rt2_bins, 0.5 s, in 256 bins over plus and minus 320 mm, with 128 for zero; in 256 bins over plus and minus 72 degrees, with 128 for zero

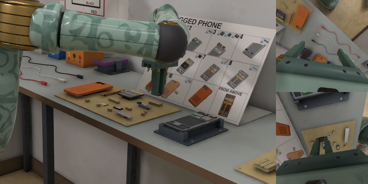R 542 -242 69, -5 1 -100, -100 -3 5, 15. L 485 241 307, 0 -1 -100, -40 92 -1, 110. Camera -376 -1072 429, 68 68 -29, 71 -70 4

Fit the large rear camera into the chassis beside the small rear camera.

0 140 83 125 128 130 125 229 128 128 128 128 128 128 0
